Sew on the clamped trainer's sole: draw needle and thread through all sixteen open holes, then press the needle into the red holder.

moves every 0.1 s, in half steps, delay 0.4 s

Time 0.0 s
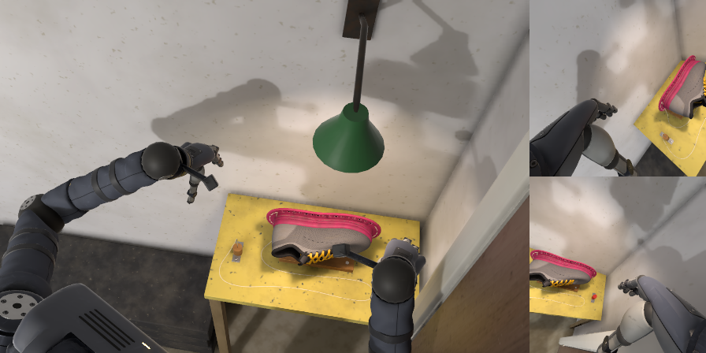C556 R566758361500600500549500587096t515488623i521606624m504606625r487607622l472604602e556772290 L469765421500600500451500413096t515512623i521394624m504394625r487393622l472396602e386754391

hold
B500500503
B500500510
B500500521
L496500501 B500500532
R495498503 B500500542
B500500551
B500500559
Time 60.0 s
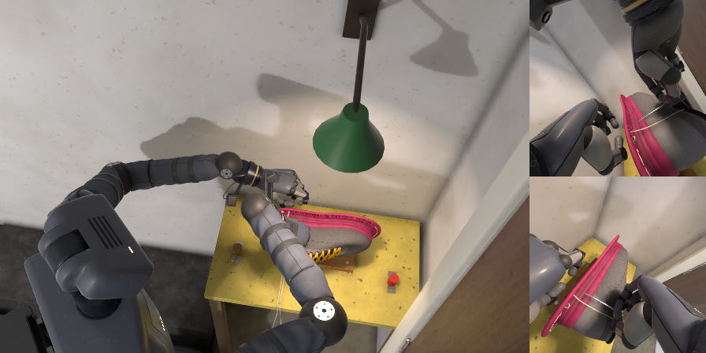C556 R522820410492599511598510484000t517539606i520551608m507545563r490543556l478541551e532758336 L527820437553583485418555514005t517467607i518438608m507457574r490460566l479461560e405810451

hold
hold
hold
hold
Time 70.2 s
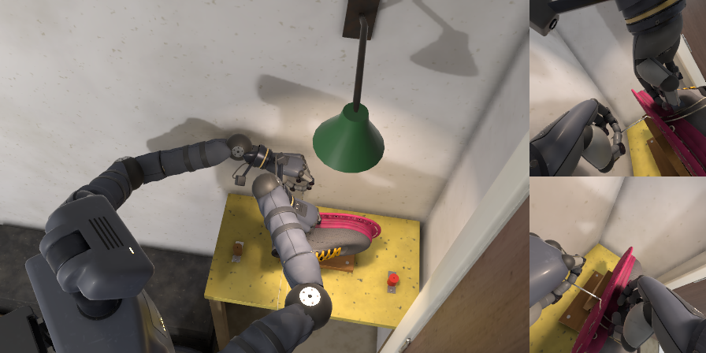C556 R528821424492599511598510483006t518532606i518562608m506544574r490540566l479539560e525762344 L533819448552583480418555515000t517461606i519449608m507455564r489457556l478458551e412807453

hold
L498500486499504502500
L495502474497506500500
L494502465
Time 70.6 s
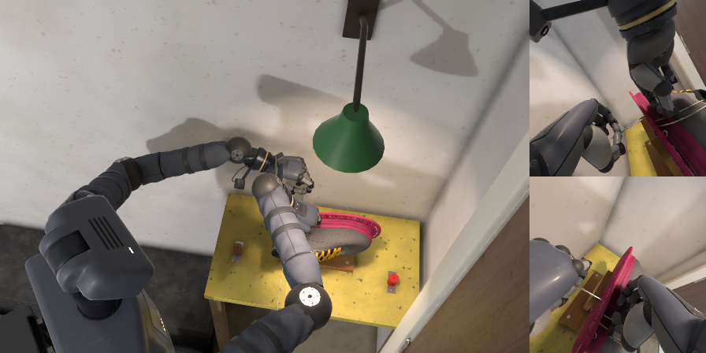C556 R528821424492599512598510483006t518532606i518562608m506544574r490540566l479539560e525762344 L533819446552583480418555515000t517461606i519449608m507455564r489457556l478458551e411808453

L495500464
L497498468
L497500478
L498500489
hold
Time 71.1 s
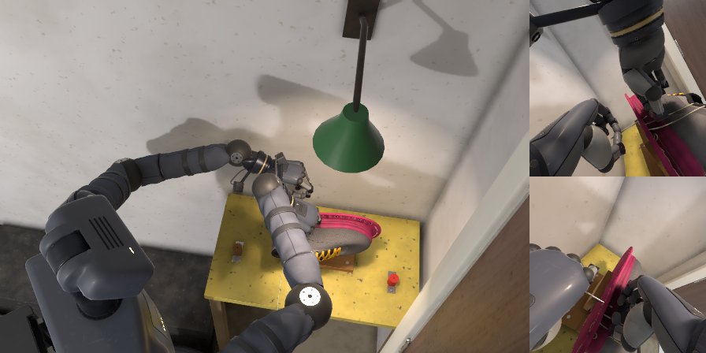C556 R528821424492599511598510483006t518532606i518562608m506544574r490540566l479539560e525762344 L532820441551583478418555517000t517461606i519449608m507455564r489457556l478458551e410809452

hold
hold
hold
hold
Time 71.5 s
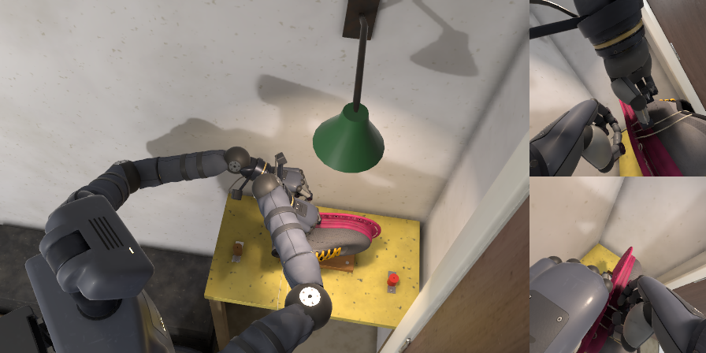C556 R528821424492599512598510483006t518532606i518562608m506544574r490540566l479539560e525762344 L531819437551583478418555517000t517461606i519449608m507455564r489457556l478458551e410809452

hold
Rt500505500i501494499
R500502497
Ri501494500
Ri501495500
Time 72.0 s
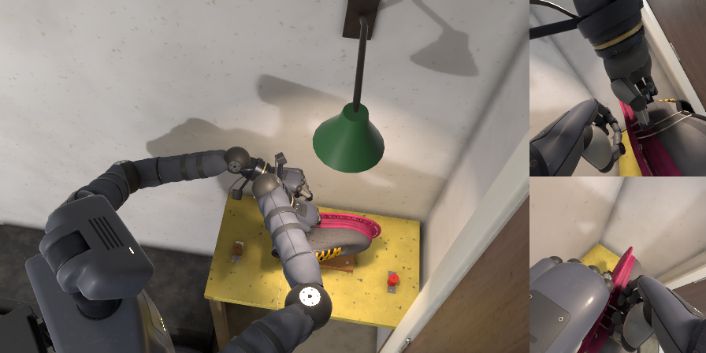C556 R528821424492599512598510483006t518532606i518562608m506544574r490540566l479539560e525762344 L531819437551583478418555517000t517461606i519449608m507455564r489457556l478458551e410809452

Ri501495500
Rt500501500i501495499
Rt500502500i500495499
Rt500500499i500499500
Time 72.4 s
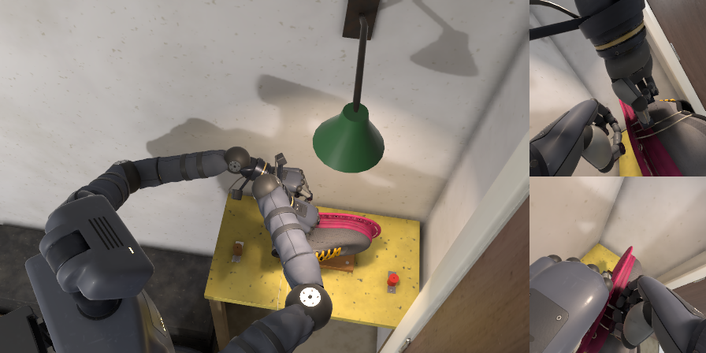C556 R528821423492599512598510483000t518537606i519556608m506544574r490540566l479539560e526762344 L531819437551583478418555517000t517461606i519449608m507455564r489457556l478458551e410809452

Rt500503498i500497498m500500499r500500499l500500499
Rt500506497i501495497m500500497r500500497l501500497
Ri501494497
Rt501504499i501496498m500500497r500500497l501501497
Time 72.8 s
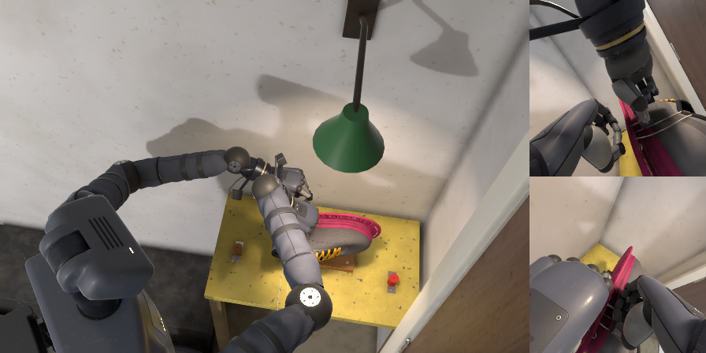C556 R528821423492599512598510483000t518537607i519551608m506544574r490540566l479539560e526762344 L531819437551583478418555517000t517461606i519449608m507455564r489457556l478458551e410809452

Rt500504499m500500497r500500497l500500498
Rm500500497l500500498
Rm500500497r500501498l500501498
hold
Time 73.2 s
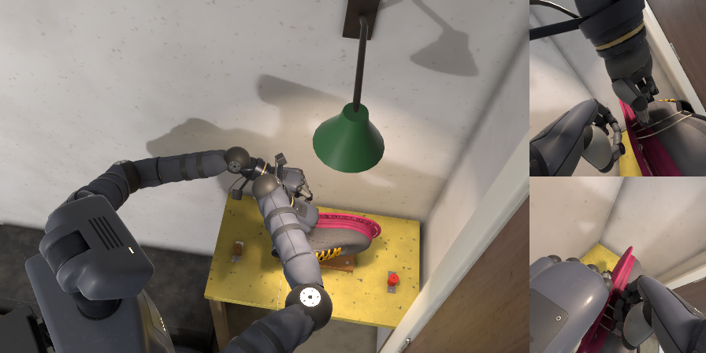C556 R528821423492599512598510483000t518538606i520550608m506544571r490540563l479539557e526762344 L531819437551583478418555517000t517461606i519449608m507455564r489457556l478458551e410809452

R500500500
R500498500
R500494500m500500501r499500501l500500501
R503496500m500500502
R504498498 Li503512491m500500499l501500499
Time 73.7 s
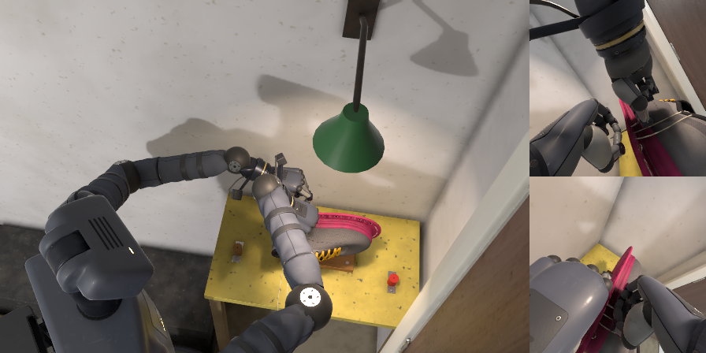C556 R528821423492599512598510483000t518539606i520550608m506544567r490541560l479540554e526762344 L531819437551583478418555517000t517461606i519449608m507455564r489457556l478458551e410809452

Rr500500501l501499501
hold
R497498500i500496497
R494498501
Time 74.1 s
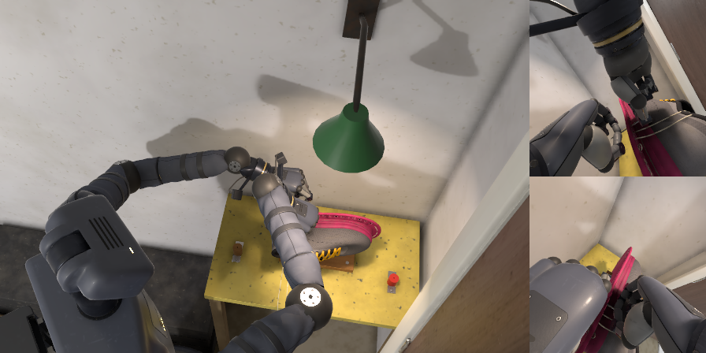C556 R528820423492599511598510483000t517539606i520550608m506544568r490541561l478541555e526762344 L531819437551583478418555517000t517461606i519449608m507455564r489457556l478458551e410809452

R494498501
hold
R500500500
R503500500
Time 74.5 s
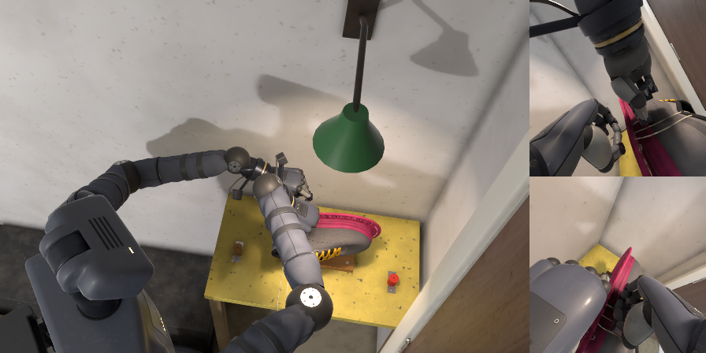C556 R528820423492599511598510483000t517539606i519550608m506544569r490541561l479540556e526762344 L531819437551583478418555517000t517461606i519450608m507455563r489457556l478458551e410809452

hold
R501500498
hold
hold
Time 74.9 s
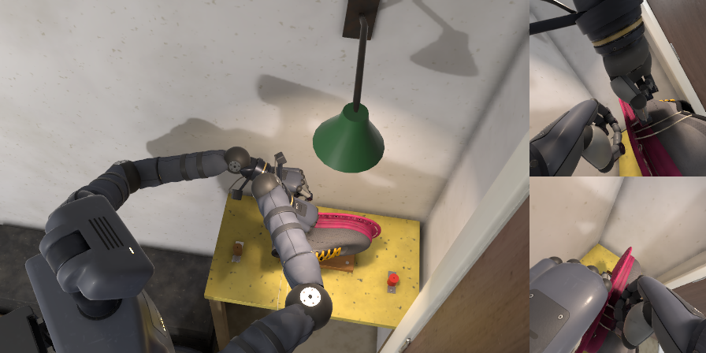C556 R528820424492599511598510483000t517539606i519550608m506544569r490541561l479540556e526762344 L531819437551583477418555517000t517461606i519450608m507455563r489457556l478458551e410809452

hold
hold
hold
R500498497
hold
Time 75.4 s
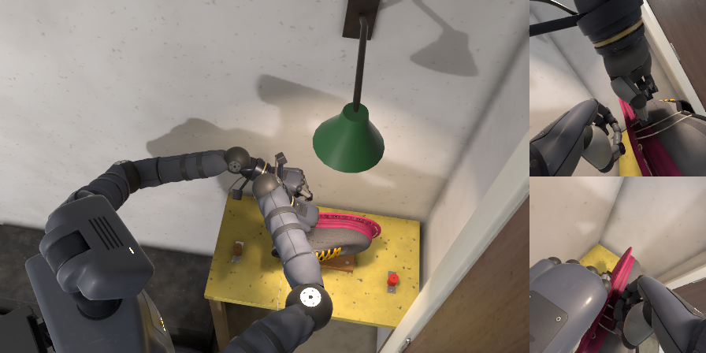C556 R528820423492599512598510483000t517539606i519550608m506544569r490541561l479540556e526762344 L531819437551583477418555517000t517461606i519450608m507455563r489457556l478458551e410809452

hold
Lt501492496i502510492
R501496498 Lt501495498i502507494m500500501r500500501l500501501
R504496498 Lt500498499i501505496m499500503r500500502l501501502
R504498498 Lm499501504r500501504l501501503
R504500498
R501500498t501504498i501495497 L500500500m500500503r500501503l500501503
R496498499t501505498r500501499
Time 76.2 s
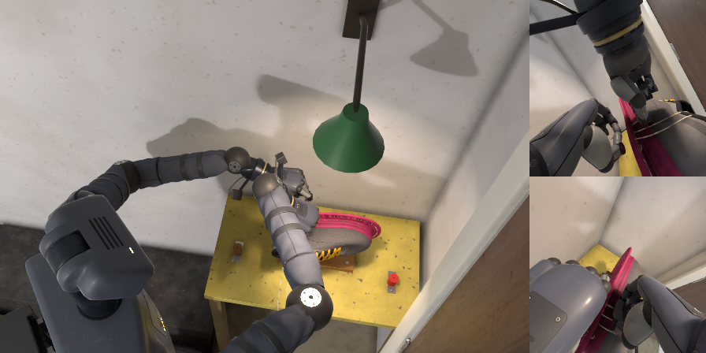C556 R528820423492599511598510483000t517539606i519550608m506544569r490541561l479540556e526762344 L531819437551583477418555516000t518461606i519449608m507455564r490458557l478459552e410809452

R493498500t501506497i501494496m500500499l500501499
R493498500
Rt501504498i501496497
R500500500
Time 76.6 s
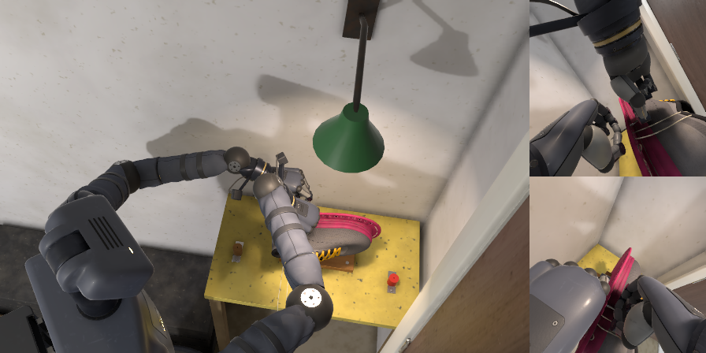C556 R528820423492599511598510483000t517539606i519550608m506544569r490541561l479540556e526762344 L531819437551583478418555516000t518461606i519449608m506456568r490459561l478460555e410809452

R503500500
hold
R501498498m500500501r500499501l500499501
hold
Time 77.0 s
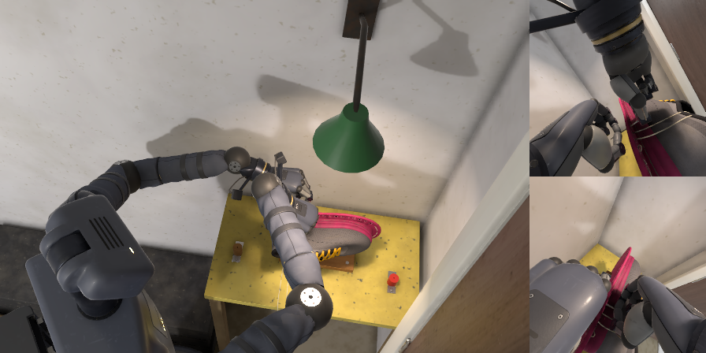C556 R528820423492599511598510483000t518539606i519550608m506544568r490542561l479541555e526762344 L531819437551583478418555517000t517461606i519449608m506456568r490459561l478460555e410809452

hold
hold
hold
R504500498
R507500498
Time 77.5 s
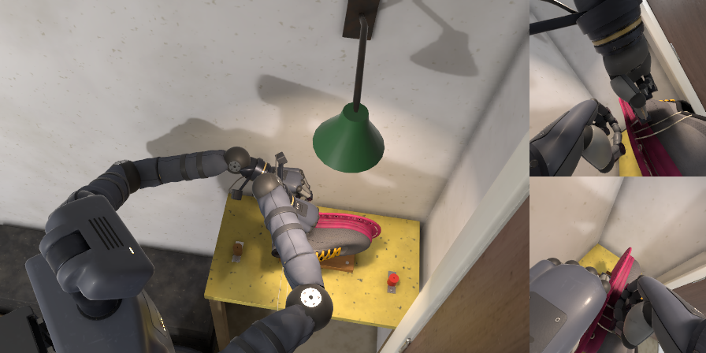C556 R528819423492599511598510483000t518539606i519550608m506544569r490541561l478540556e526762344 L531819437551583478418555517000t518461606i519449608m506456568r490459561l478460555e410809452

hold
R501500498
R496498499t501505497i501494496r500501499l501500499
R492498501
R492498501t501507497i502493496m500500498r500501498l500501499
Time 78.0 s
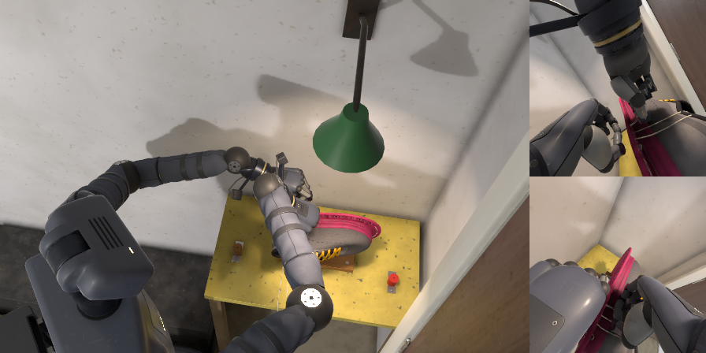C556 R528820423492599511598510483000t518539606i520550608m506544569r490541561l478540556e526762343 L531819437551583478418555517000t518461606i519449608m506456568r490459561l478460555e410809452

Rt501504498i501496497m500500499r500500499
R501500498
R504500498
Rm500500501r500500501l501499501
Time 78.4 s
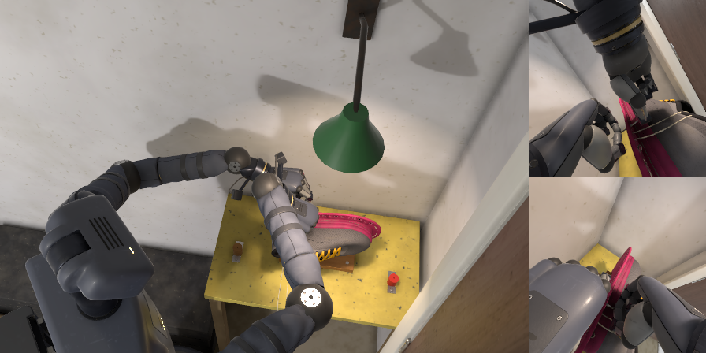C556 R527819423492599511598510483000t518539606i519550608m506544568r490541560l479540555e526762344 L531819437551583478418555517000t517461606i519449608m506456568r490459561l478460555e410809452

hold
hold
Lt500499500i500503498
Lt499500500i500501500
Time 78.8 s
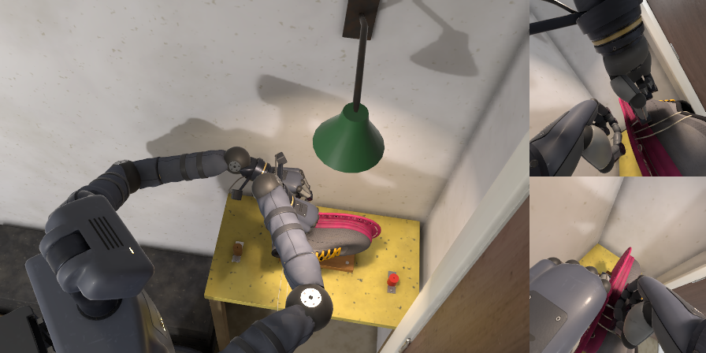C556 R528820423492599511598510483000t518540606i519550608m507544568r490541560l479540555e526762344 L531819437551583478418555517000t518461606i519449608m506456568r490459561l478460555e410809452

Lt500502500i500498500
Lt500503500i500497500
Lt500505500i499496500
Lt500507500i498490500m500500501r500500501l500500501
Lt500503500i499492500m500500502r500500502l500500502
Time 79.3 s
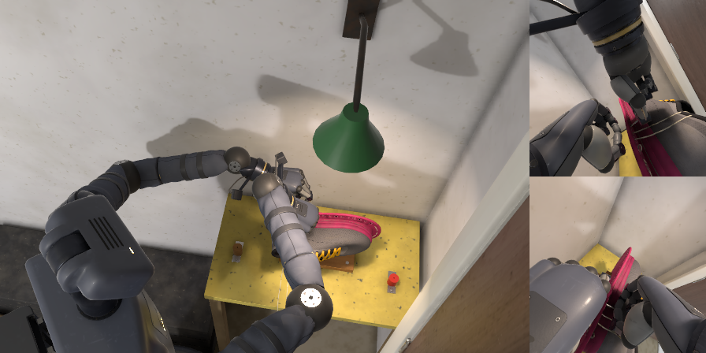C556 R528820423492599511598510483000t518540606i520550608m507544568r490541561l479540555e526762344 L531819437551583478418555517000t517462606i519449608m506456568r490459561l478460555e410809452

Lm500500502r500501503
Lm500500502r500501503l501500502
Lm500500502r500500502
Lm500500502r500500502l501500501
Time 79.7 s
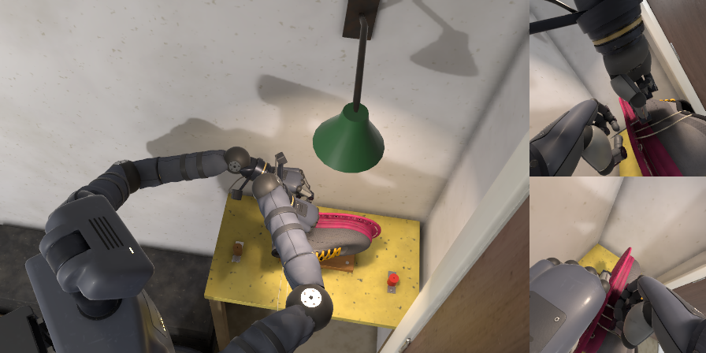C556 R528820423492599511598510483000t518540606i520550608m507544568r490541561l479540555e526762344 L531819437551583478418555517005t517468606i518440608m506456569r490459562l478460556e410809452

Lm500500502l500500501
R498500489 Lm500500502
R496500469e519492474
R491498446 Lm500500501
R486496422 L500500497
R485486416503500500500
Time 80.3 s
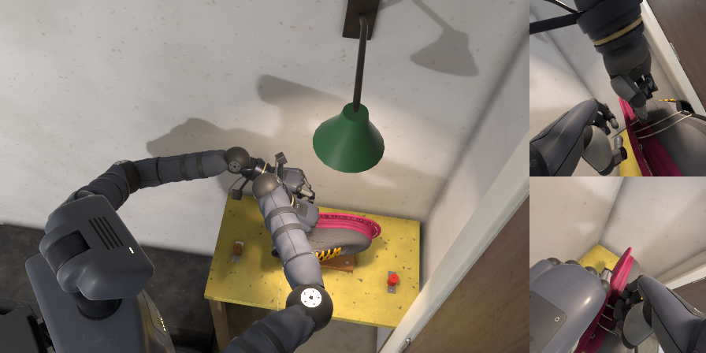C556 R528820423492599511598510483000t518540606i520550608m507544568r490541561l479540555e526762343 L531819437551583478418555517005t517467606i518439608m506456573r490460566l478460559e410809452

R485466426508500499500m500500501r500500501
R485440446517500498500t500504498 L504494498503498500500
R486416465522500497500e526462449 L511488496506492499500
R487400478525500496500e518454456 L516492495508490499500
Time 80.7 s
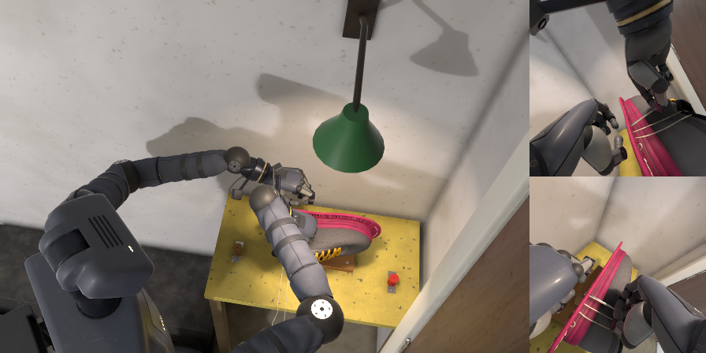C556 R525819410492599512598510483000t518540606i520550608m507544568r490541561l479540555e534761332 L531820437551583478418555517005t517467606i518439608m506456574r490460566l478460559e410809452

R487394480528500496500i501495497e514456458 L518508496506492499500
R489394482529500494500e512460461 L514514495503496500500e509508494
R488394483528500496500e509458462 L507508498
R488392483528500496500e505458466
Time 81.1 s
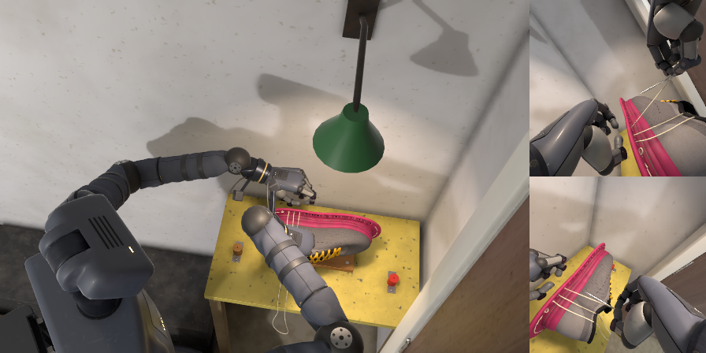C556 R523804400494596526598510485000t518540606i519551608m507544569r490541562l479540556e540754320 L533818436552583482418555515005t517467606i518439608m506456574r490460566l478460559e412809451

R486394482529500494500e504460465
R487394480529500494500e498440459
R488396476528500496500e496438455
R486396469528500496500e497452455
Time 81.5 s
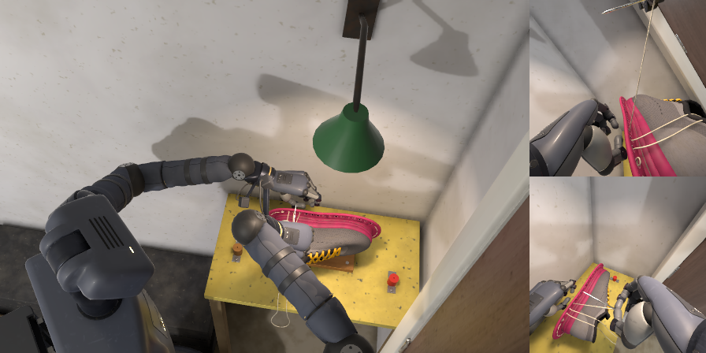C556 R520781397498589546599510487000t518539606i520550608m507544569r490541562l479540556e541745312 L535820436552584485417554514005t517467606i518439608m506456574r490460566l478460559e413810450

R483400462529498494500e498468453
R484404455529500494500e497472450
R484406448526500495500e494472448
R484406445525500496500e493474447
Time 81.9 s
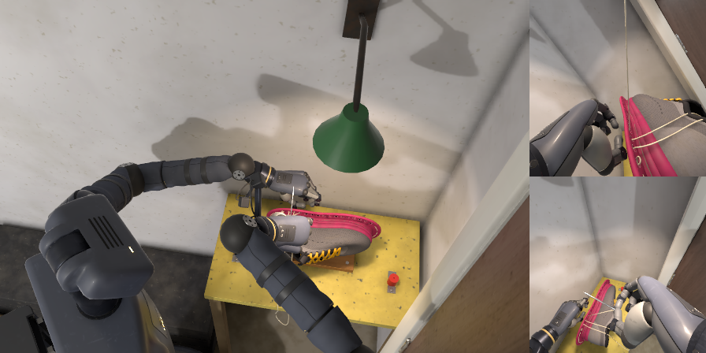C556 R518757393501576564599509489000t518539606i520550608m507544569r490541562l479540556e541733303 L535820436553584485417554514005t517467606i518439608m506456574r490460566l478460559e413810450

R483408447525500496500e491474448
R483410447526500495500
R483410447526500495500
R484408445526500495500
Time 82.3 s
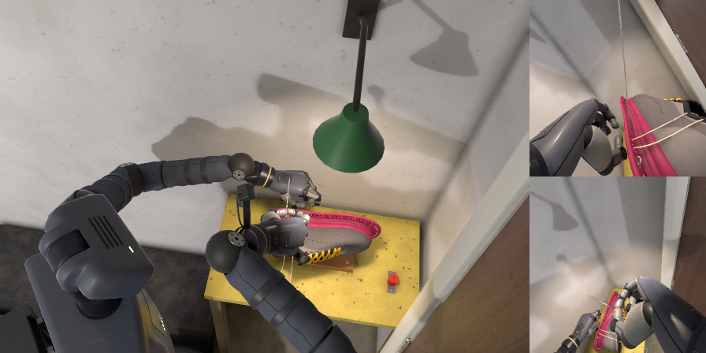C556 R514736383503561579599507490000t518539606i520550608m507544569r490541562l479540556e540727292 L535820436552584485417554514005t517467606i518439608m506456574r490460566l478460559e413810450

R484408445528498496500
R483410447528498496500
R483410447525500496500
R483408447526500495500e480480463
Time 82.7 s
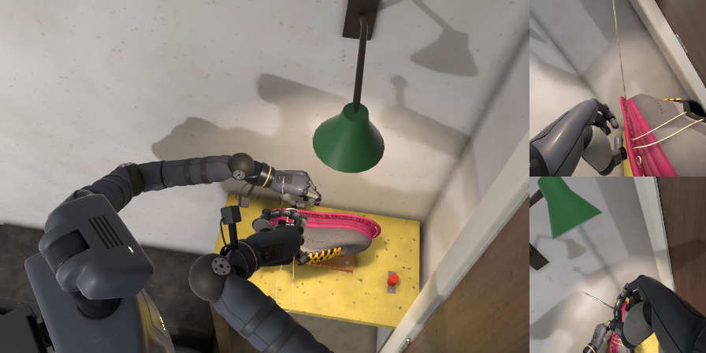C556 R511715372505544590599505491000t518539606i520550608m507544569r490541562l479540556e537722282 L535820436552584485417554514005t517467606i518439608m506456574r490460566l478460559e413810450

R483410447526500495500e480482463
R483410447526500495500
R483408447528500496500
R484408448528500496500
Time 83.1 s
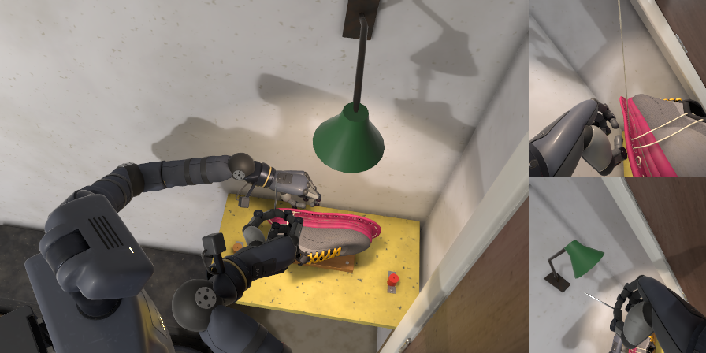C556 R507695361506525597600504493000t518539606i520550608m507544569r490541562l479540556e534719273 L535820436552584485417554514005t517467606i518439608m506456574r490460566l478460559e413810450

R484410448526500495500
R483410450526500495500
R481410448528500496500
R481410448528500496500e480478487
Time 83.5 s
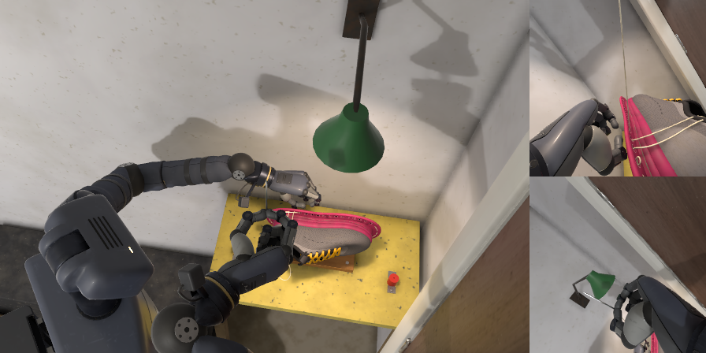C556 R503674349507505600600502493000t518539606i520550608m507544569r490541562l479540556e530715268 L535820436552584485417554514005t517467606i518439608m506456574r490460566l478460559e413810450

R484410448526500495500
R484410448526500495500
R483410450528500496500
R483408450528500496500
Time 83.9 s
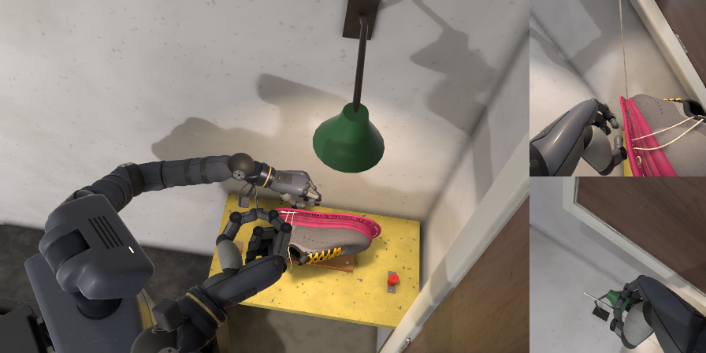C556 R500653338506485599600500494000t518539606i520550608m507544569r490541562l479540556e526710266 L535820436553584485417554514005t517467606i518439608m506456574r490460566l478460559e413810450

R483408450528500493500
R481408448529502494500
R481410448528502496500
R483410450529500494500
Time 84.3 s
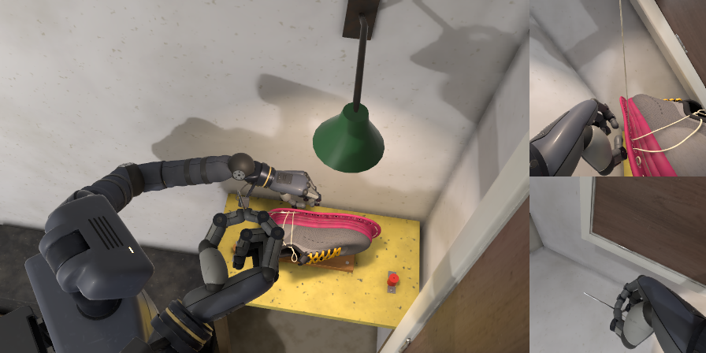C556 R496633327505466594600498493000t518539606i520550608m507544569r490541562l479540556e522704265 L535820436552584485417554514005t517467606i518439608m506456574r490460566l478460559e413810450

R485410451532500494500
R485410454534500495500
R483410452535500494500
R483412452535500494500
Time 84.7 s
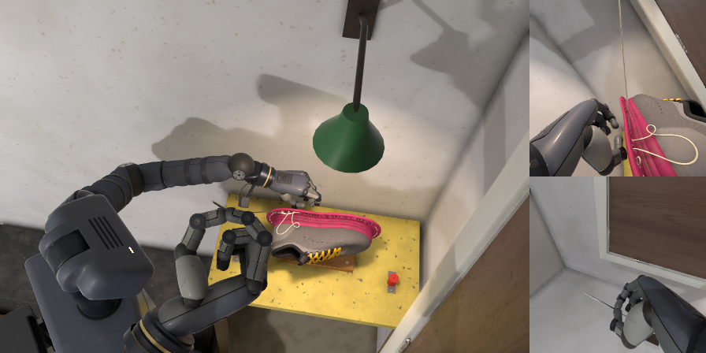C556 R492612315504447585600496492000t518539606i520550608m507544569r490541562l479540556e516698267 L535820436553584485417554514005t517467606i518439608m506456574r490460566l478460559e413810450

R484418455534500495500
R486432465528500496500
R490452473521500496500
R495472484512500497500e491490518
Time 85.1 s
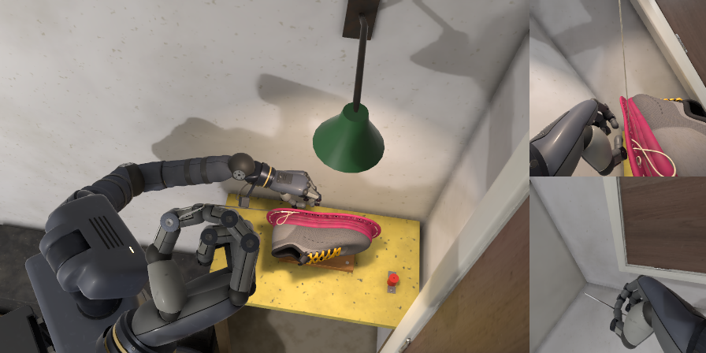C556 R489589303501426567599493491000t518539606i520551608m507544569r490541562l479540556e510691271 L535820436552584485417554514005t517467606i518439608m506456574r490460566l478460559e413810450

R499488492e499494514
hold
hold
hold
